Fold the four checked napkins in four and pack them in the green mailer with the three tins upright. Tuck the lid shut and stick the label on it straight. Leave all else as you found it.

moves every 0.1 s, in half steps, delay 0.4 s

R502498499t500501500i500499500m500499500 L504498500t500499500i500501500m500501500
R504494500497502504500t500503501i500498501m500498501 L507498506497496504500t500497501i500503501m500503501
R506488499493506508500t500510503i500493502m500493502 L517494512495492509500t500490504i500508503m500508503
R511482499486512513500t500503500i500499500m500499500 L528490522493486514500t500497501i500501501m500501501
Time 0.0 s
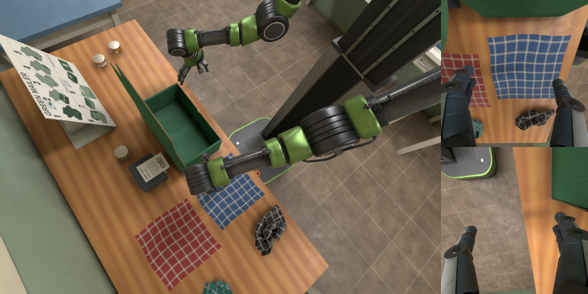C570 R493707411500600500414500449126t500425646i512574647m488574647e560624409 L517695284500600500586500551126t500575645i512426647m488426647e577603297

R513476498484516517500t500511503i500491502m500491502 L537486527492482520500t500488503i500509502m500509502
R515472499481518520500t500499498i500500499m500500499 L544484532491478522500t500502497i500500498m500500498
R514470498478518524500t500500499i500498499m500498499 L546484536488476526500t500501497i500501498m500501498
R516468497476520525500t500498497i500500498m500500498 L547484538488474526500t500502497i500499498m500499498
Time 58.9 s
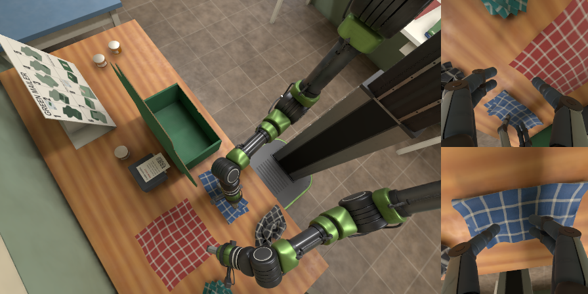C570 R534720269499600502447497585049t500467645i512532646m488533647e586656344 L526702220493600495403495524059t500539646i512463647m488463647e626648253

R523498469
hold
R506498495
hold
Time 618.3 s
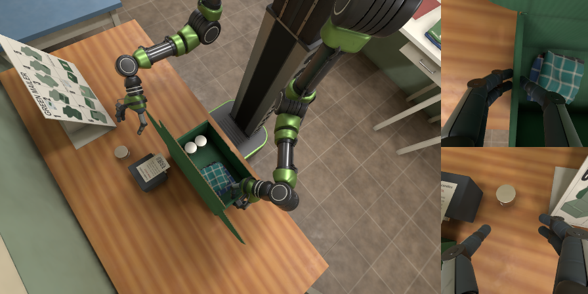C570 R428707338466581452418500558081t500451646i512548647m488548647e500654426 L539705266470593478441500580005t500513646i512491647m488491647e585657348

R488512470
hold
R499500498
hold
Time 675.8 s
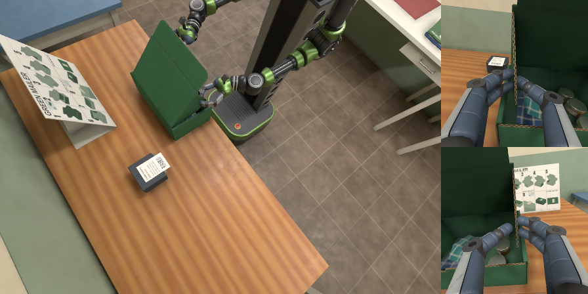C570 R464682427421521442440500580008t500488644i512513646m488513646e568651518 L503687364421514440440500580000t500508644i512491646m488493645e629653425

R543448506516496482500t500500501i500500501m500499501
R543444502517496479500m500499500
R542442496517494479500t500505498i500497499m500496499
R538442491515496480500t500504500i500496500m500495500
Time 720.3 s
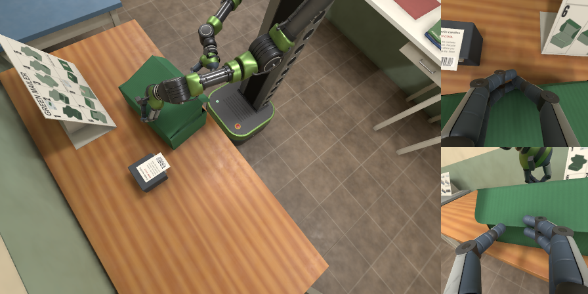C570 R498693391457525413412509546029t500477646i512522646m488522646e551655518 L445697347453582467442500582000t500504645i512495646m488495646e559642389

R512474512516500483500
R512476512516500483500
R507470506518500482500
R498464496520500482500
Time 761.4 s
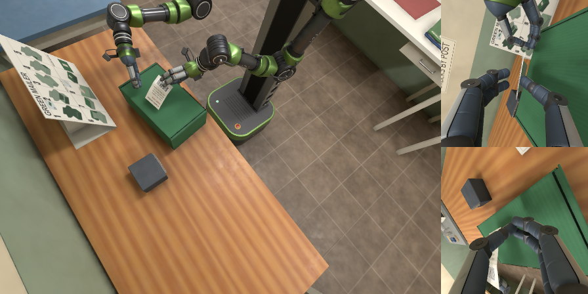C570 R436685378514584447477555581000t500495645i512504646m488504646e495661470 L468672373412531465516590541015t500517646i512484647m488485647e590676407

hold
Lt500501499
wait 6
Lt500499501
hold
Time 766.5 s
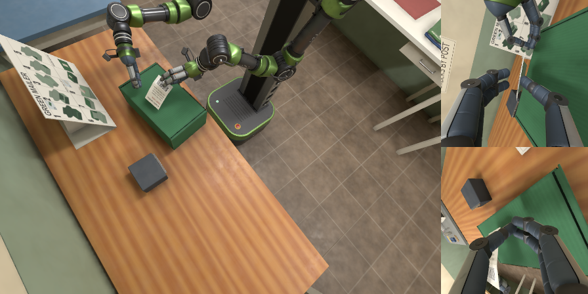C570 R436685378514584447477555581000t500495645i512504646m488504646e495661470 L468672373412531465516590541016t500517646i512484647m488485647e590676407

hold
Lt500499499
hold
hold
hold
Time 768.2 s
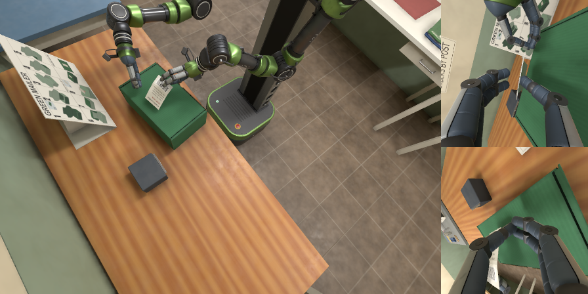C570 R436685378514584447477555581000t500495645i512504646m488504646e495661470 L468672373412531465516590541016t500517646i512484647m488485647e590676407

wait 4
Lt500499500
hold
hold
Lt500500501
Lt500500501
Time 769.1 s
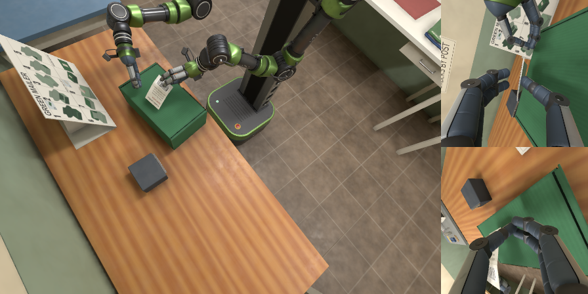C570 R436685378514584447477555581000t500495645i512504646m488504646e495661470 L468672373412531465516590541016t500518645i512484647m488485647e590676407

hold
hold
hold
hold
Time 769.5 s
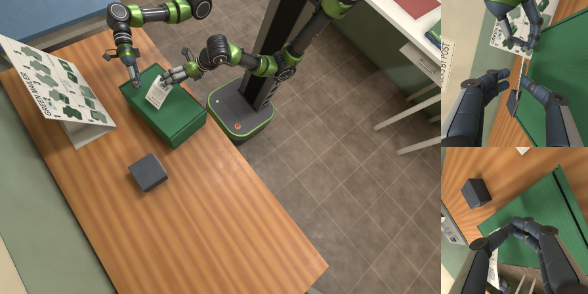C570 R436685378514584447477555581000t500495645i512504646m488504646e495661470 L468672373412531465516590541016t500517646i512484647m488485647e590676407

hold
hold
Lt500500499
hold
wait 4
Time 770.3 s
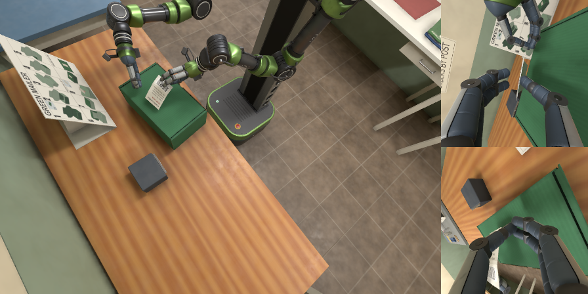C570 R436685378514584447477555581000t500495645i512504646m488504646e495661470 L468672373412531465516590541016t500517646i512484647m488485647e590676407

hold
hold
hold
hold
Lt500500501
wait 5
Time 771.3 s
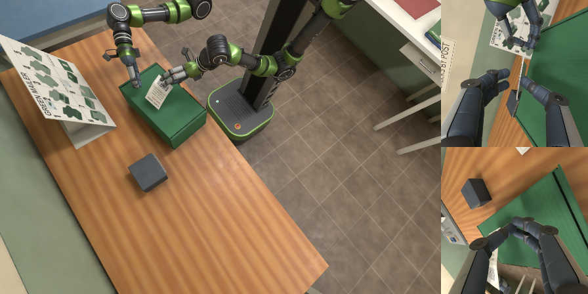C570 R436685378514584447477555581000t500495645i512504646m488504646e495661470 L468672373412531465516590541016t500517646i512484647m488485647e590676407

hold
Lt500500499
hold
hold
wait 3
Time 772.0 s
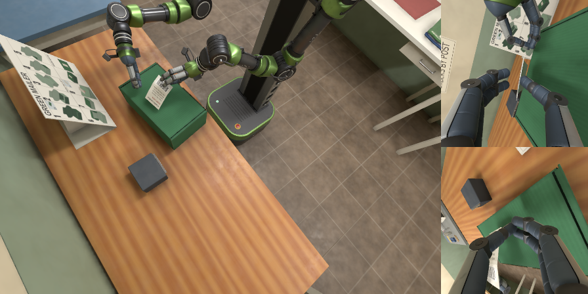C570 R436685378514584447477555581000t500495645i512504646m488504646e495661470 L468672373412531465516590541016t500517646i512484647m488485647e590676407

hold
hold
hold
hold
Lt500500501
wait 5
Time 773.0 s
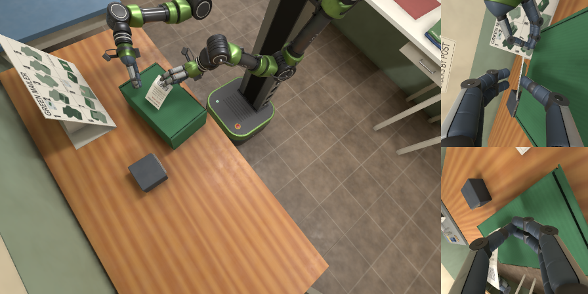C570 R436685378514584447477555581000t500495645i512504646m488504646e495661470 L468672373412531465516590541016t500517646i512484647m488485647e590676407

hold
Lt500500499
hold
hold
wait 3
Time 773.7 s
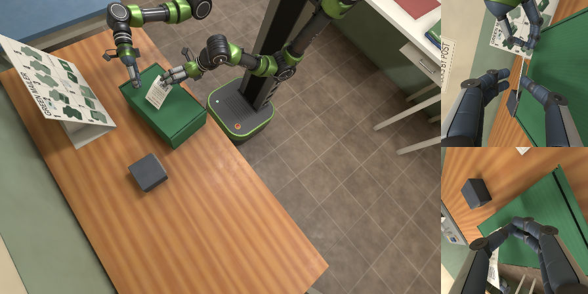C570 R436685378514584447477555581000t500495645i512504646m488504646e495661470 L468672373412531465516590541016t500517646i512484647m488485647e590676407

hold
hold
hold
hold
Lt500500501
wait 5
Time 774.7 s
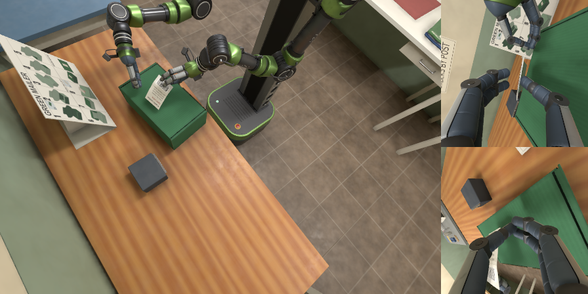C570 R436685378514584447477555581000t500495645i512504646m488504646e495661470 L468672373412531465516590541016t500517646i512484647m488485647e590676407

Lt500499499
hold
L500504500499502498500
L500508500499504498500
L498514501498506496500t500501500
L498518501496508497500
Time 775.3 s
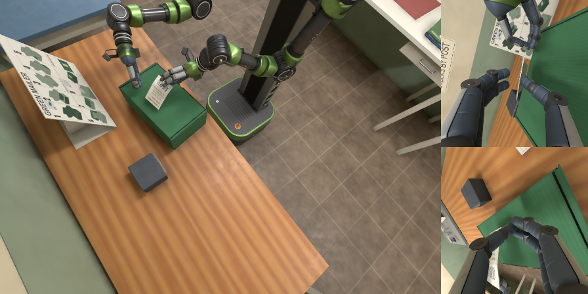C570 R436685378514584447477555581000t500495645i512504646m488504646e495661470 L468672373412531465516590541015t500517646i512484647m488485647e590676407

L498520501496508495500
L498522501496508495500
L498518501496506495500
L498514501496506497500
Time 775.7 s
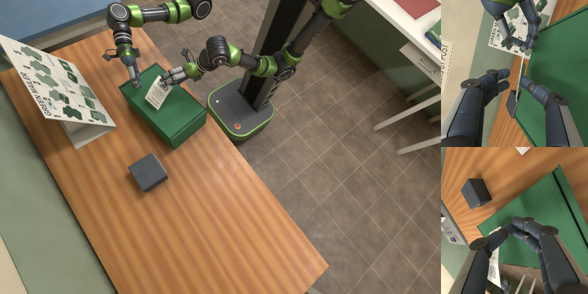C570 R436685378514584447477555581000t500495645i512504646m488504646e495661470 L468674373411532467518590540015t500517645i512484647m488485647e590676407

L500508500
hold
hold
Lt500500501
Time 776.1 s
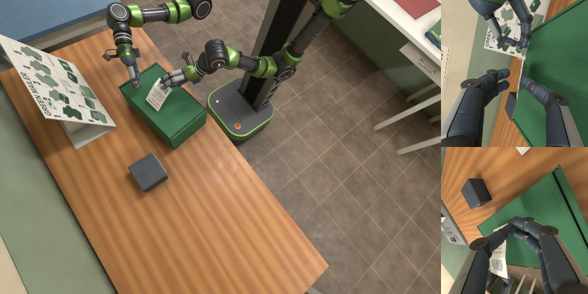C570 R436685378514584447477555581000t500495645i512504646m488504646e495661470 L467677374411534470522590537016t500517645i512484647m488485647e590676407

hold
hold
hold
hold
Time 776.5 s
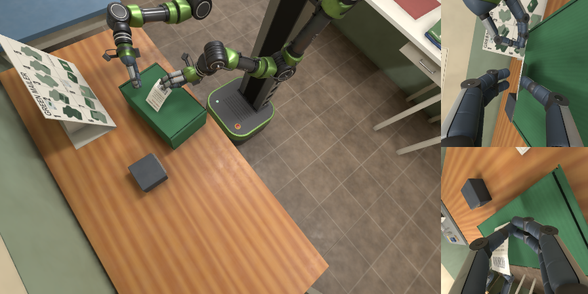C570 R436685378514584447477555581000t500495645i512504646m488504646e495661470 L467678373410534471523590536016t500517645i512484647m488485647e590676407

Lt500500499
hold
hold
hold
hold
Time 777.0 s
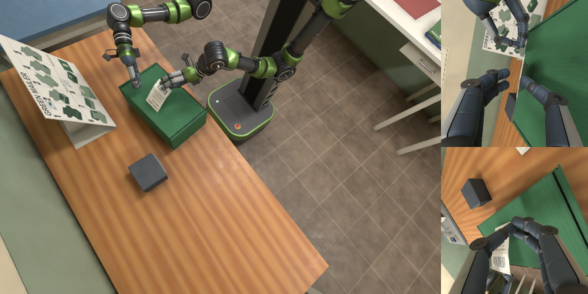C570 R436685378514584447477555581000t500495645i512504646m488504646e495661470 L467678373411534471523590536016t500517646i512484647m488485647e590676407

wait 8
Lt500500501
hold
hold
hold
hold
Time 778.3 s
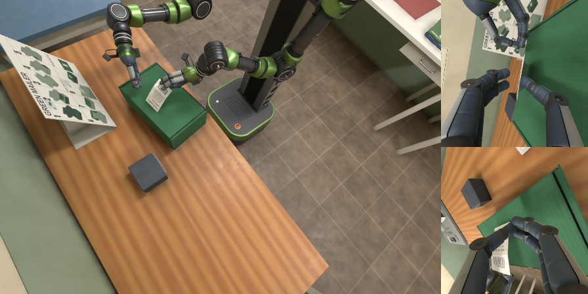C570 R436685378514584447477555581000t500495645i512504646m488504646e495661470 L467678373411534471523590536016t500517645i512484647m488485647e590676407

Lt500499499
hold
hold
hold
Lt500501500
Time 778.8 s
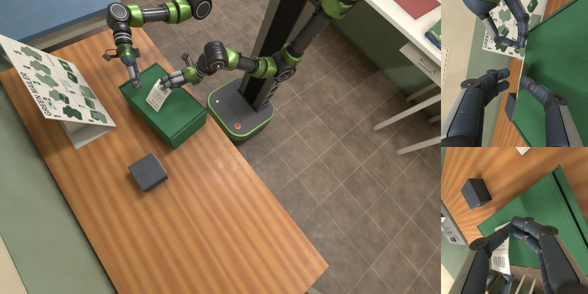C570 R436685378514584447477555581000t500495645i512504646m488504646e495661470 L467678373411534471523590536016t500517646i512484647m488485647e590676407

hold
hold
hold
hold
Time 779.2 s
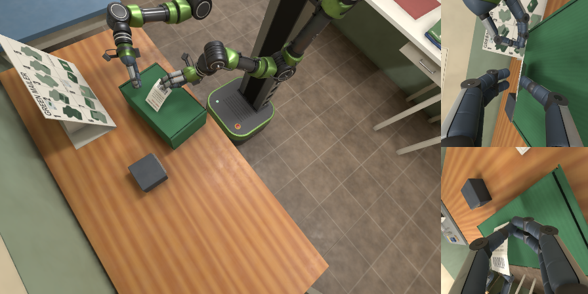C570 R436685378514584447477555581000t500495645i512504646m488504646e495661470 L467678373411534471523590536015t500516645i512484647m488485647e590676407

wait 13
Lt500500501
hold
hold
hold
hold
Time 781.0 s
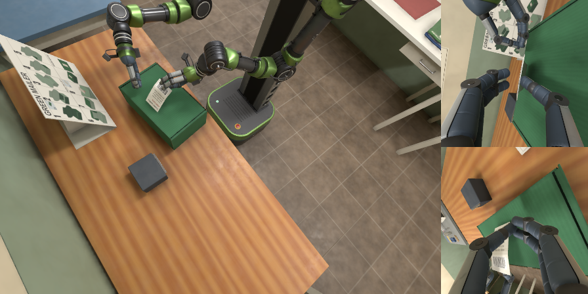C570 R436685378514584447477555581000t500495645i512504646m488504646e495661470 L467678373411534471523590536016t500517645i512484647m488485647e590676407

Lt500499499
hold
L503500501
L503504501
L503508501
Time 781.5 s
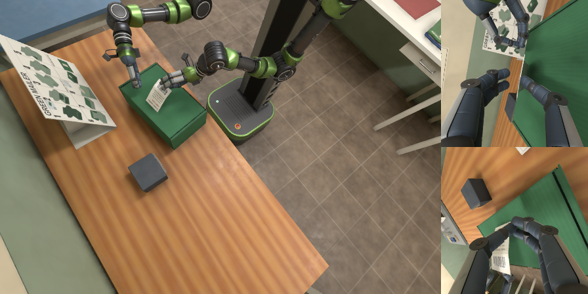C570 R436685378514584447477555581000t500495645i512504646m488504646e495661470 L467678373411534471523590536016t500517646i512484647m488485647e590676407

L503510501t500501500
R504498500 L504514505502500499500
R507500497 L512520512506500495500
R515502490 L517528516512500488500
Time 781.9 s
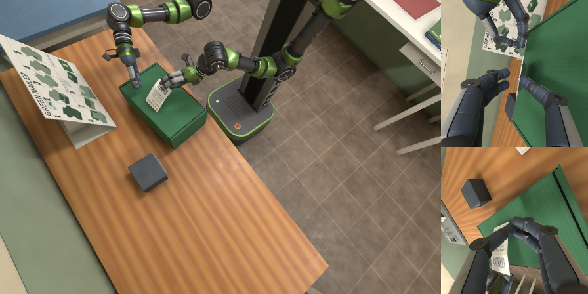C570 R436685378514584447477555581000t500495645i512504646m488504646e495661470 L467679374411534471523590536015t500516645i512484647m488485647e590676407

R524506484500498500500 L516530515515500484500
R533510476500496500500 L511532510516500483500
R539514470 L510530506516500483500
R542514467500496500500 L506528504516500483500
